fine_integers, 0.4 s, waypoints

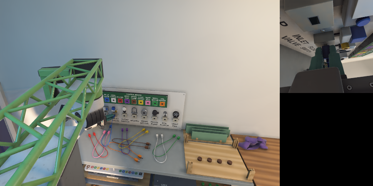R 927 -19 105, 54 -84 0, 0 0 100, 15. Base. Camera -386 -212 930, 91 -4 -42, -4 -100 0
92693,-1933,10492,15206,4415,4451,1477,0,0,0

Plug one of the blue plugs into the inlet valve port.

94079,-2155,10478,15225,4535,4532,19,37,11,4
